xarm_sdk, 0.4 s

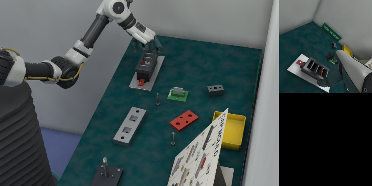R 613 -263 105, 0 0 -100, 49 -87 0, 70, tips 15 5 125, 24 89 126, 7 90 125, -10 40 66, -21 39 59. Base. Camera -381 -1310 1200, 50 55 -67, 71 -70 -4
arm.set_servo_cartesian([612.6, -262.7, 105.0, 179.9, -0.3, 29.3])
arm.set_gripper_position(616)
arm.move_thumb(15.0, 4.6, 124.7)
arm.move_index(23.6, 88.7, 125.7)
arm.move_middle(6.7, 89.5, 125.3)
arm.move_ring(-10.0, 39.9, 66.4)
arm.move_little(-21.5, 38.6, 59.4)
base.move(0.0, 0.0, 0.0)

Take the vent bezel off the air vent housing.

arm.set_servo_cartesian([612.3, -262.8, 84.7, 180.3, 0.1, 29.3])
arm.set_gripper_position(618)
arm.move_thumb(15.2, 3.8, 124.8)
arm.move_index(23.6, 88.9, 125.7)
arm.move_middle(7.0, 89.5, 125.4)
arm.move_ring(-10.1, 40.0, 66.5)
arm.move_little(-20.9, 38.6, 59.9)
